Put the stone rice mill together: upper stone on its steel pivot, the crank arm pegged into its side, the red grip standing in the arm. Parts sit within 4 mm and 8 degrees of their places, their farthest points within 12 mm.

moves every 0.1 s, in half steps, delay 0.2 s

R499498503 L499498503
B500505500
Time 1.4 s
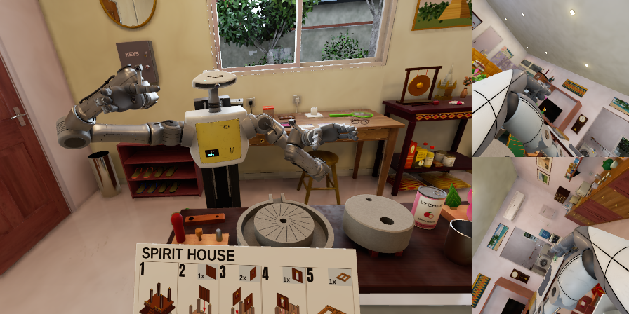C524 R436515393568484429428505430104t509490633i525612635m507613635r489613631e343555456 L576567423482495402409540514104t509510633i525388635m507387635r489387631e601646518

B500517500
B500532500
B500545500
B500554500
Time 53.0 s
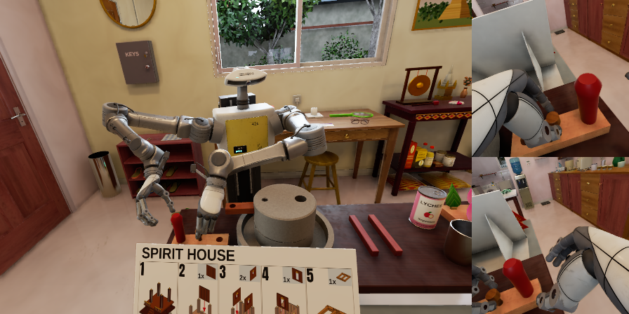C524 R432617402557571458440500420056t513515634i525587636m507587635r489587631e362551502 L463626392466594496497504600010t516467634i517429635m507453580r489457571e566575446

Lt500501500i499500500
L503496503t501493498i501508498m500500498r500500499
L503484503t501484495i502515495m500500496r500500497
L501468502t502480493i503519493
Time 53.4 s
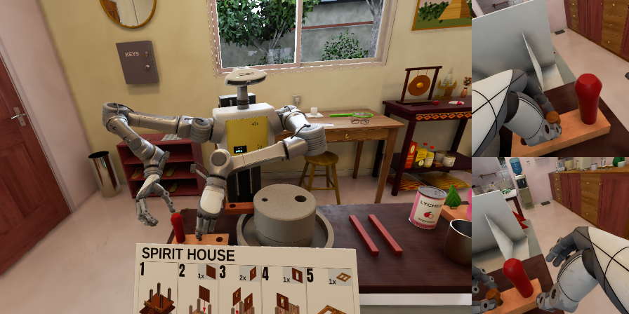C524 R432617402557571458440500420056t513515634i525587636m507587635r489587631e362551502 L463626392466594496497504600008t516466634i517430635m507453580r489457571e566575446

L501450502t502481494m500500497r500500497
L502438504500498500500t502480494i503518494m500500497r500500497
L512422503500494500500t502480493m500500497r500500497e500452504
L526406504500492500500t502480493m500500497r500499497e512440508
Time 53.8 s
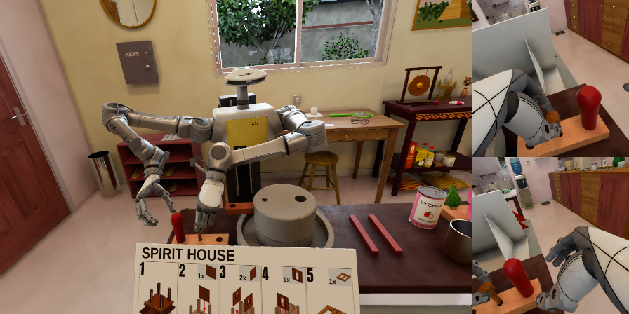C524 R432617402557571458440500420056t513515634i525587636m507587635r489587631e362551502 L463615392466594495496504600006t516465634i517432635m507453574r489457566e566569446

L544398505500490500500t502481493m500500497r500499497e526438510
L561404504500490500500t501481493m500500497r500499497e538444512
L576414504500490500500t501481493m500500497r500499497e554454514
L587426504502490499500t501481494m500499497e562458517
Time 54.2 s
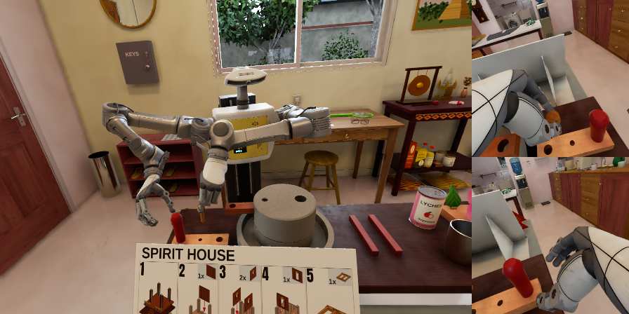C524 R432617402557571458440500420056t513515634i525587636m507587635r489587631e362551502 L471597392466594493490504599006t516464634i517432635m507453571r489456563e572557449

L596438505502490499500t501481494r500499498e570464520
L600442505500490500500t501481494r500498499e573470523
L604450503500490500500t501481493m500499499e574476525
L606454504502490499500t501481493
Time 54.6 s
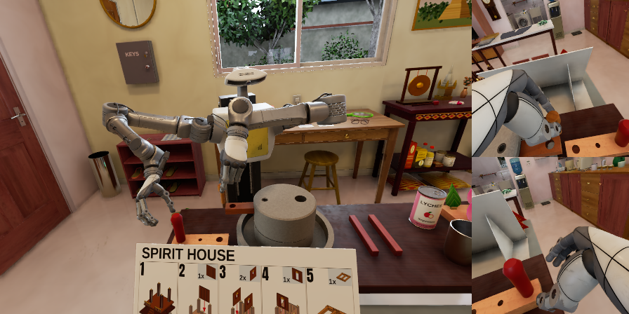C524 R432617402557571458440500420056t513515634i525587636m507587635r489587631e362551502 L493582392466594490482504598007t516465634i517432635m507452568r489454560e588549453

L605472505501490497500t501481493
L600496505501488497500t501481493
L573518503502488499500t501481493
L536534502500492500500t501481493
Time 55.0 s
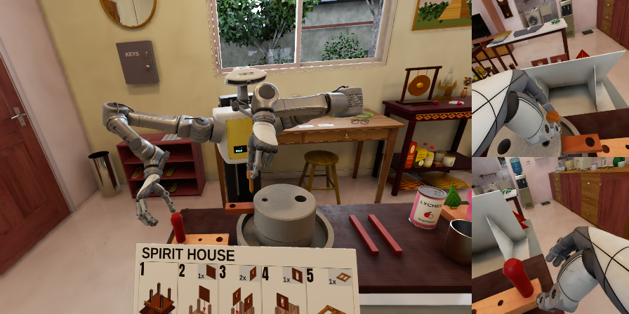C524 R432617402557571458440500420056t513515634i525587636m507587635r489587631e362551502 L514578393468594487473504596007t516464634i517432635m507451567r489453560e604546459

L510530502t501481493i503519493
L502514504t501481493
L502502504t501481494
Lt501481494
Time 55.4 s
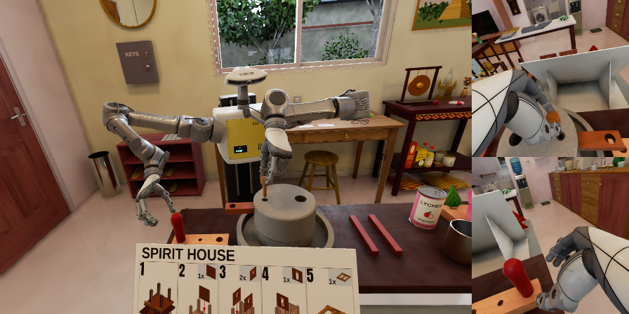C524 R432617402557571458440500420056t513515634i525587636m507587635r489587631e362551502 L517583393468594487471504596007t516464634i517432635m507451567r489453560e608550460

Lt501481494
Lt501481493
L501500502t501481493i502518494
L500504504500500496500t501481493
L501508506499500494500t501481493
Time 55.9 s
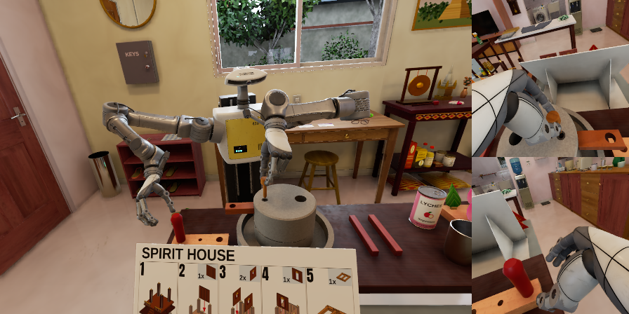C524 R432617402557571458440500420056t513515634i525587636m507587635r489587631e362551502 L517583393468594487471504596007t516465634i518432635m507451567r489453560e608550460

L501512506t501481493e495500498
L502518504t501481493e499506498
L503520503t501481494
L503522503t501481494
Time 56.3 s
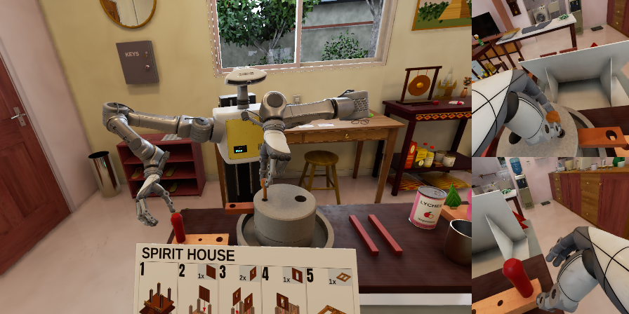C524 R432617402557571458440500420056t513515634i525587636m507587635r489587631e362551502 L516586393471595487471505596007t516464634i517432635m507451567r489453560e607550460

Lt501481493i503519493
Lt501481493
Lt501481493
Lt501481494
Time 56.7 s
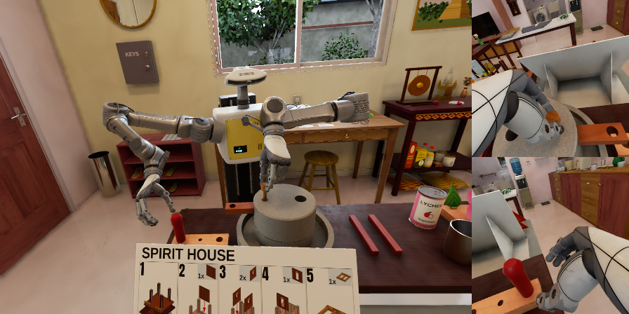C524 R432617402557571458440500420056t513515634i525587636m507587635r489587631e362551502 L517589393471595486472505596007t516465634i517432635m507451567r489453560e607552459

Lt501487496i502512496
Lt500497499i500503499
L503500501t500501500i500499500
L503498501
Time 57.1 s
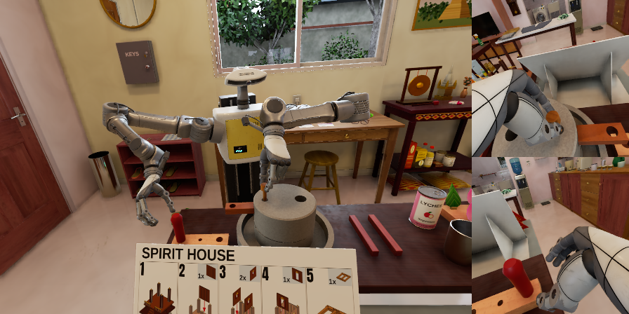C524 R432617402557571458440500420056t513515634i525587636m507587635r489587631e362551502 L517589393471595487472505596008t516465634i517431635m507451567r489453560e607552459

L502496504t500501500
L502494504i500499500
L502492504t500502500i500498500
L503482501
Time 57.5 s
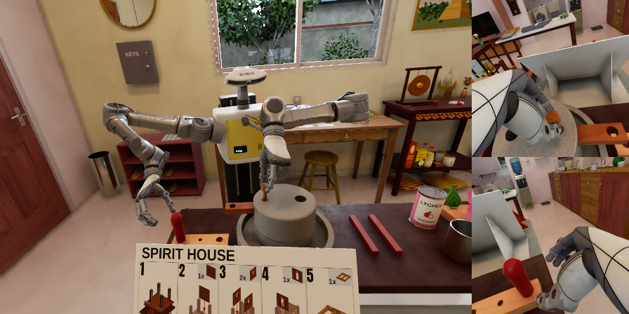C524 R432617402557571458440500420056t513515634i525587636m507587635r489587631e362551502 L517588393471595487471505596011t516467634i517429635m507451567r489453560e607551459

L503472501t500502500m500500501r500501501
L501468502t500503500m500501506r500502505
L501474502t500499501m500502513r500503511
Lt501496501i500503501
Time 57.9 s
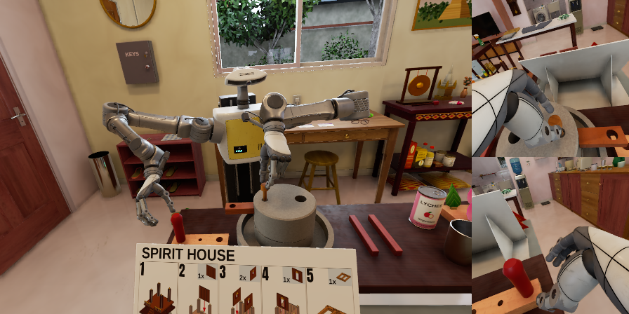C524 R432617402557571458440500420056t513515634i525587636m507587635r489587631e362551502 L517583393471595487471505596014t515470634i517428635m507452572r489455564e607549460

L503498501
L503502501t501494500i500504500
L501504502t501494500i500506500
L502504504t501495500i500506500
